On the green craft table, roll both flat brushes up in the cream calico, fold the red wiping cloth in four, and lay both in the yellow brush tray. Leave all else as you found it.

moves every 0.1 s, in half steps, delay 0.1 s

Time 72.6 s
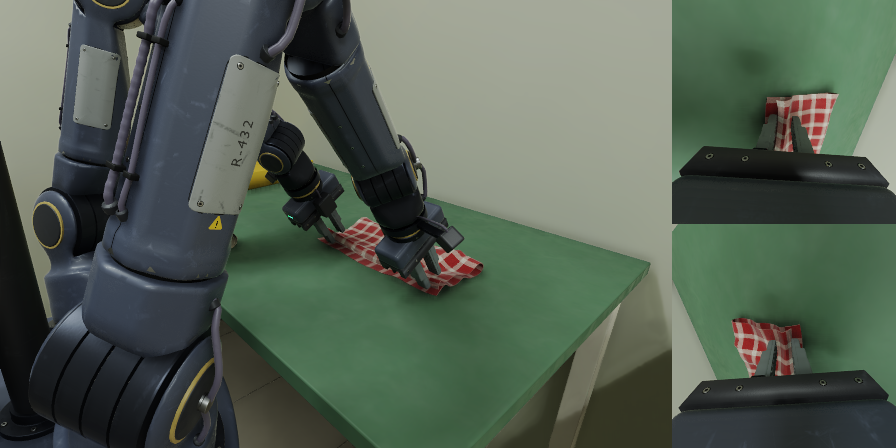C521 R541581401543583537437556447020e485480331 L502581445543583537563444554021e423477408

R466468468494500505540 L469468471494496505527
R469450466487500514540 L480454470484492513500
R473444460481500521540 L505450466474480515500
R476450449481498523531 L538460460468464512500
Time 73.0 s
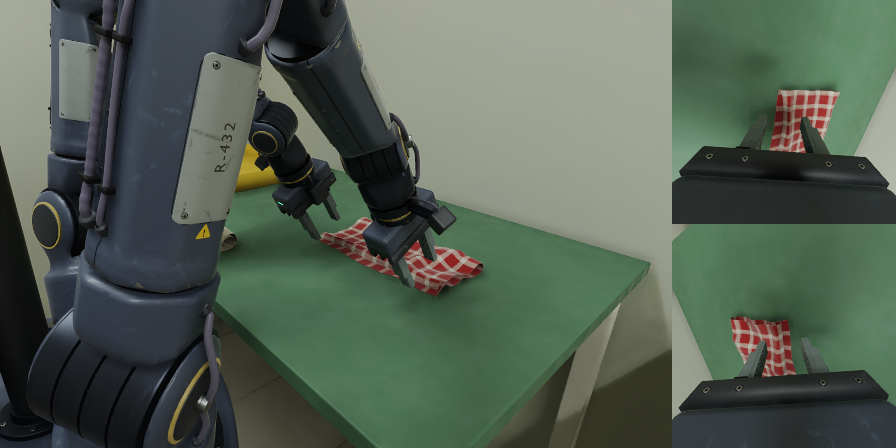C521 R534573394537587531433549443056e483478320 L497573439536588532563452561048e414476412

R481464440483498520500 L564478454469452505500
R482472435487500518500 L578488451470442502500
R482476435488500515500 L581494452473438500500
R484476434488500515500 L582496454475438499500e595532458
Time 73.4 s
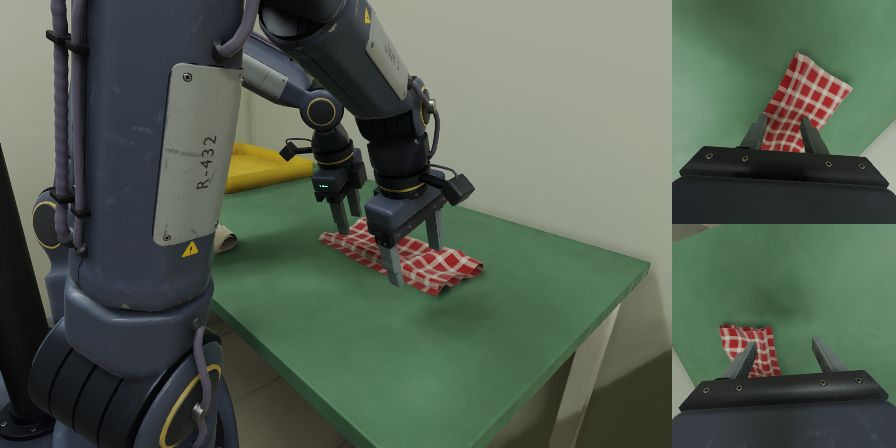C521 R530566382524595521428532438080e481478308 L511569430522595522537471588048e425478410

R484476434487500514500 L583496456476436501500
R483478432487500514500 L582496454478436505500
R484478434487500514500 L583496456480436506500
R482478435488500515500 L585494455482436505500
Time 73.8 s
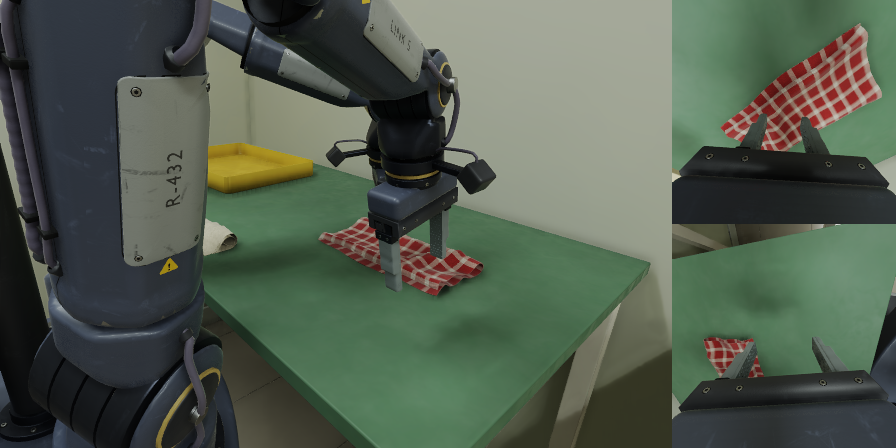C521 R527561368514598512426519436080e478479299 L529569420511598514491487599048e445486402

R484478438488500515500 L579494457485438505500
R484478443488502513500 L574494460488442506500
R485480449489502510500 L567494464488446506500
R487484457491500509500 L553494471492456506500
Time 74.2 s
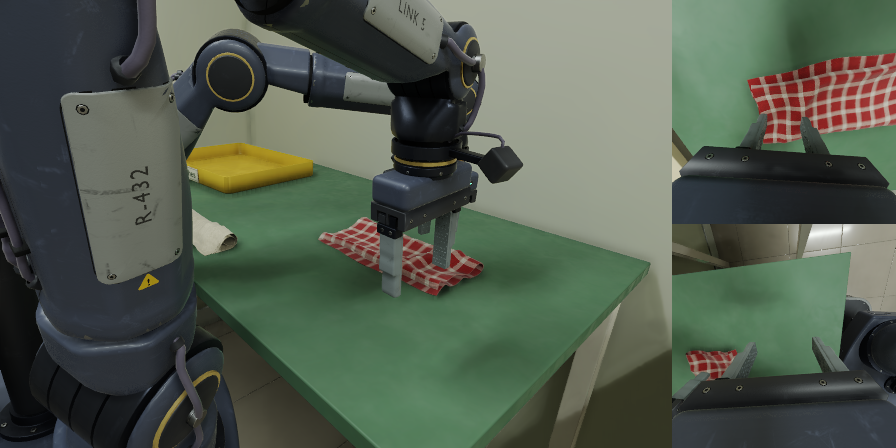C521 R524557355505600504424506435080e475480293 L545568411501600506450495586048e465502398

R490490471493500508500 L536496482496470505500
R493494486 L516496492498486501500
hold
L497496499499500498500
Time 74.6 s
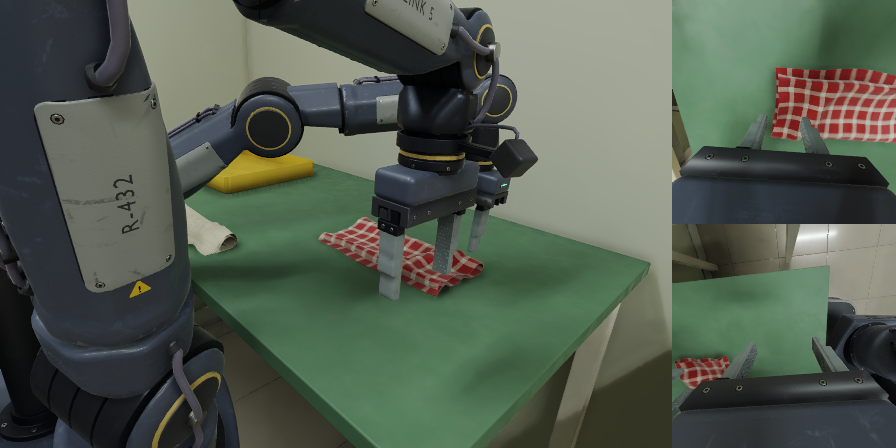C521 R523555350500600500424500435080e473481291 L552567407497600503435496575048e476517399

R498500501
hold
L498498501
L496496502
hold
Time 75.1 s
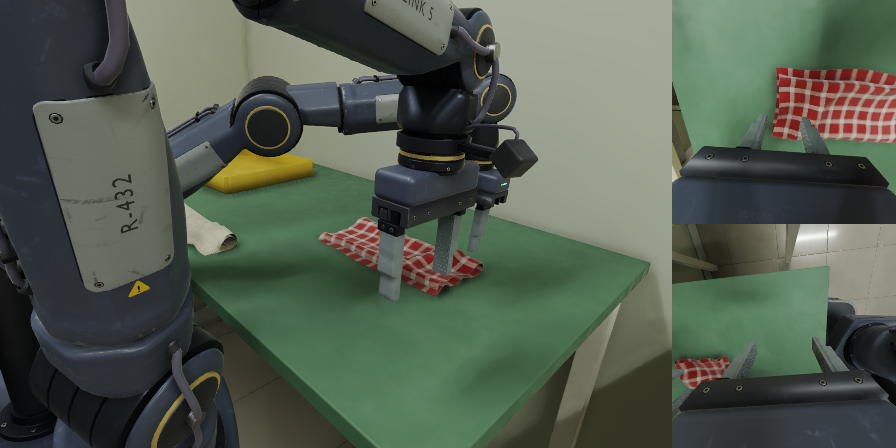C521 R523555350500600500424500435080e473481291 L552567407497600502435496576048e476517399

R497498504
hold
R498498501
hold
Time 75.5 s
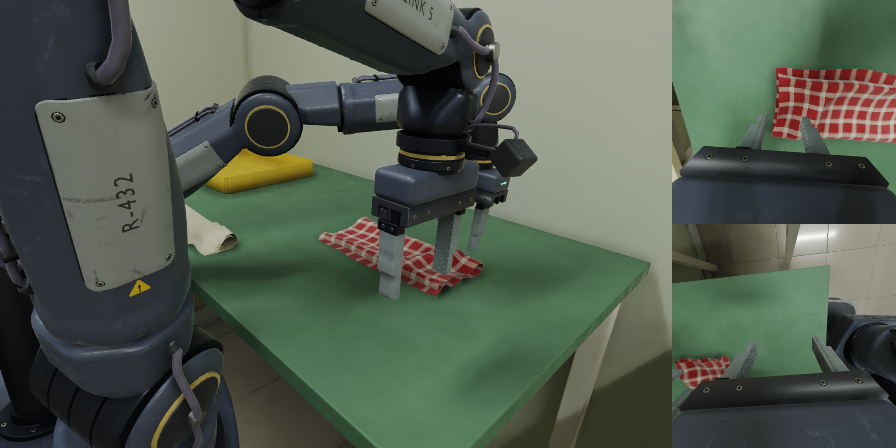C521 R523555350500600500424500435080e474480291 L552567407497600502435496576048e476517399

L498506501
L498522501
L497544504500498500500
L499562507499496498500
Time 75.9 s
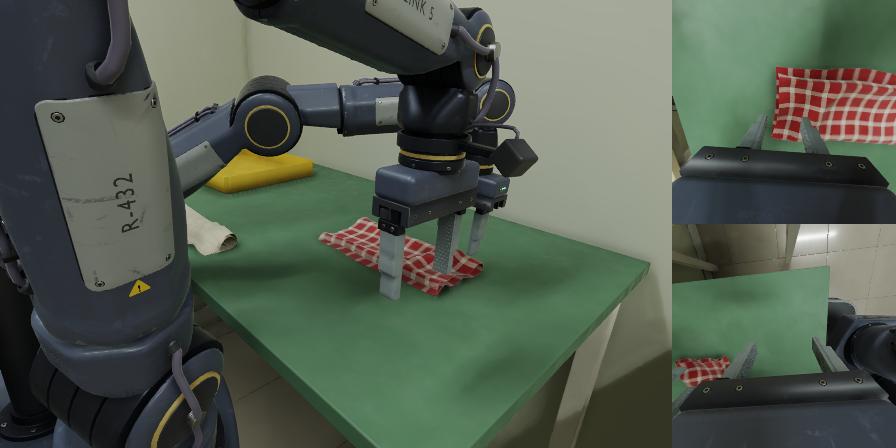C521 R523555350500600500424500435080e474480291 L552570407497600503435496576048e476517399

L501564506
L500554504
L499536503
L498520501
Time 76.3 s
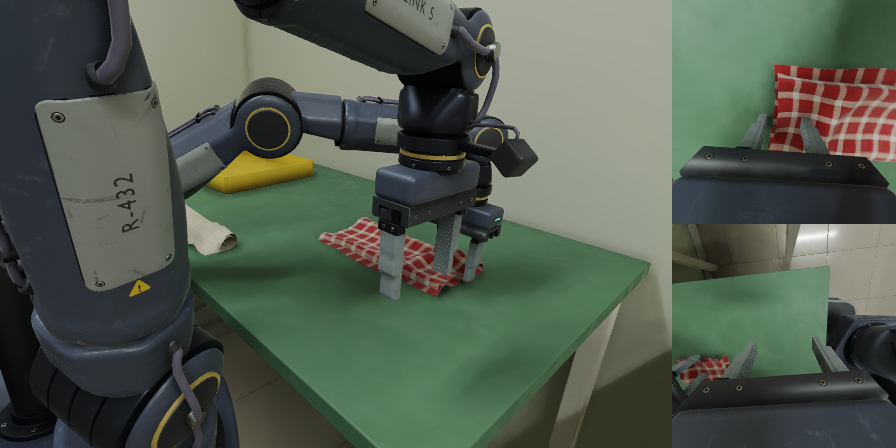C521 R523555350500600500424500435080e474480291 L553583408498600502433497575048e476517399

L497508499
hold
hold
L498502501500498500460
L498500501500498500460
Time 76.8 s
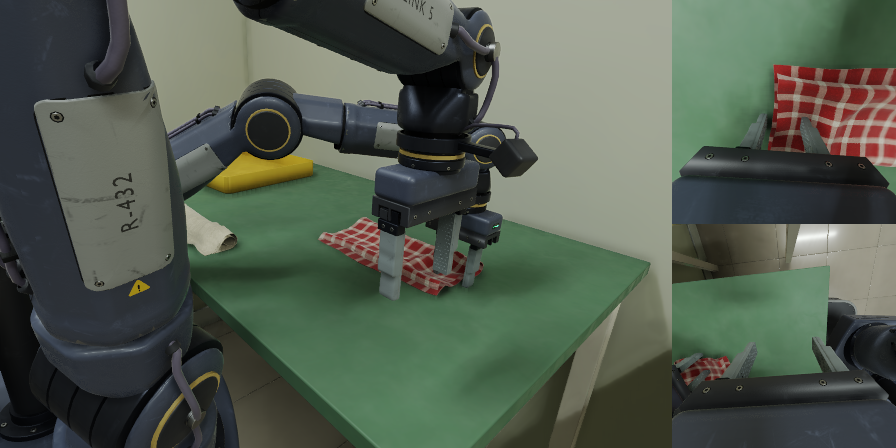C521 R523555350500600500424500435080e474480291 L553585408498600502433497575048e476518399

L496500502500500500460
hold
L497500499499500498460
hold
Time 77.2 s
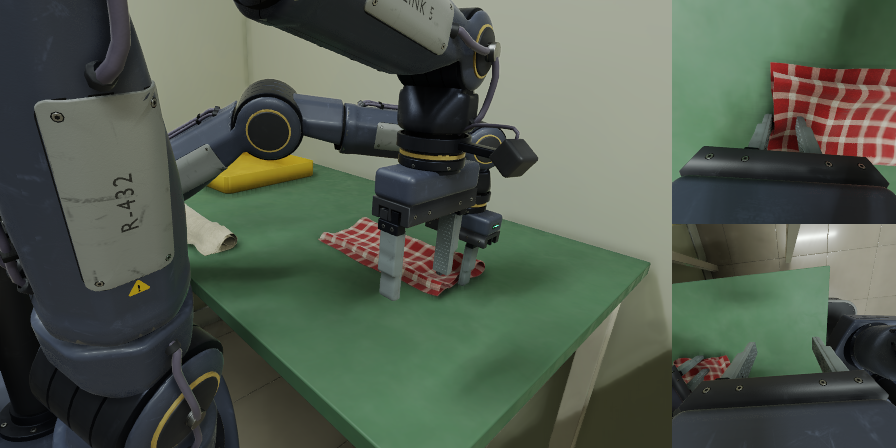C521 R523555350500600500424500435080e474480291 L552585409498600503433496574027e476518398

hold
hold
hold
hold
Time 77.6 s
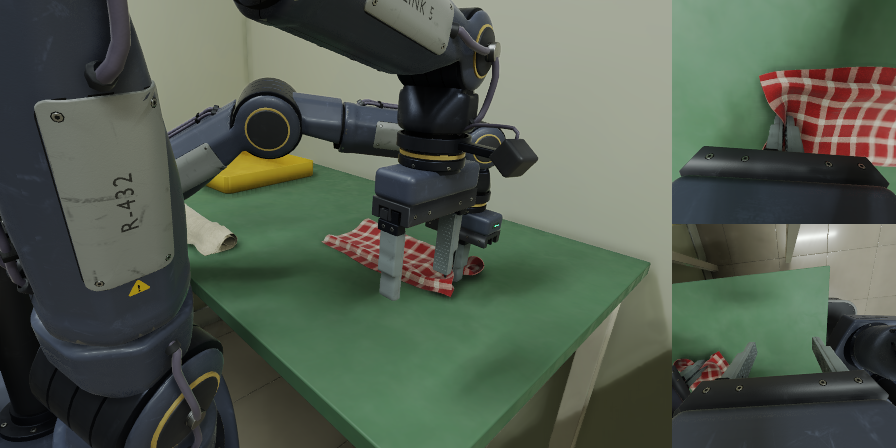C521 R523555350500600500424500435080e474480291 L553585408498600502433497574003e476517398

hold
hold
L492490506497500499500
L486474512494500496500
L476452523489500492500
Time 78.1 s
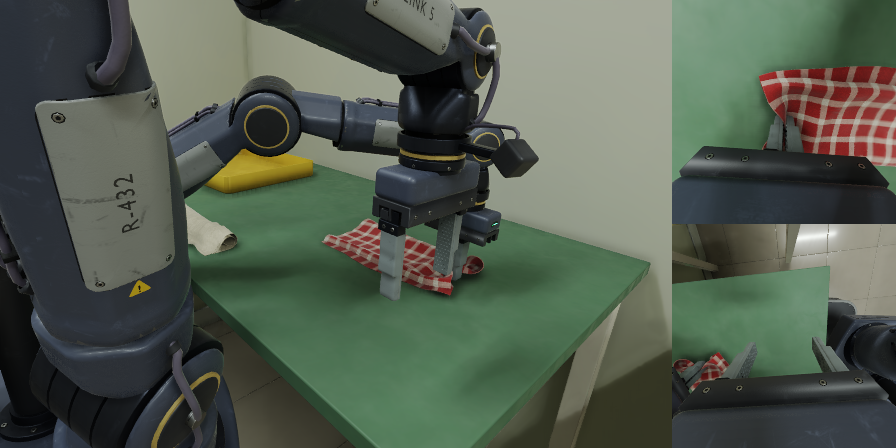C521 R523555350500600500424500435080e474481291 L552583409499600501433498574003e476517399

L469436532487500488500
L459432543484500486500e447432532
L454436550484500486500e440432537
L448448556483500484500e436438546
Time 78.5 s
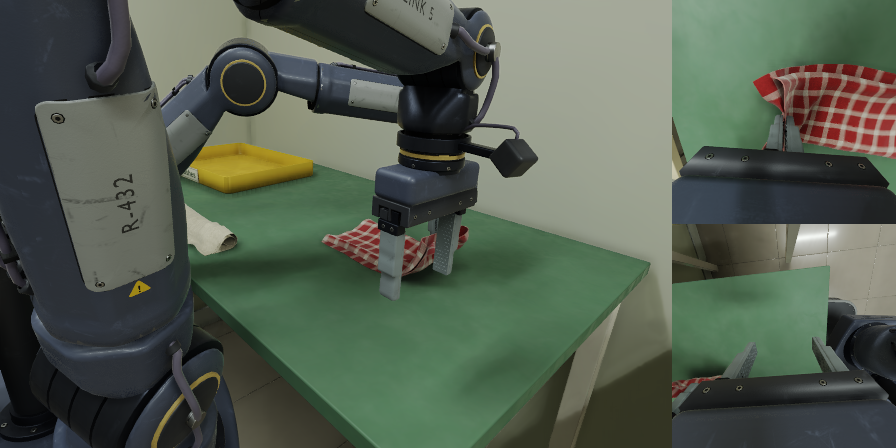C521 R523555350500600500424500435080e474481291 L545571416508599491433512574003e467504404

L446460557481500485500
L441472561480500483500
L440482562478500480500
L441500561478500480500
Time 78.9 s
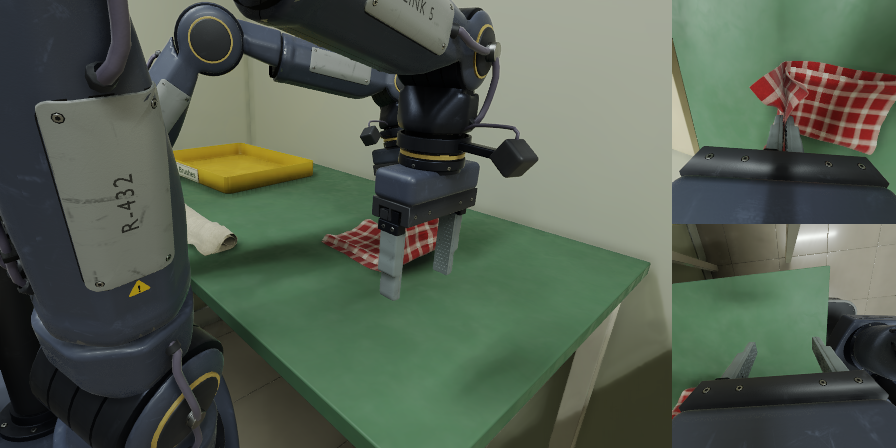C521 R523555350500600500424500435080e474481291 L534564429519596478436529571003e452492415

L443514560477500481500
L446530557477500482500
L448542556479500481500
L453546549482500482500
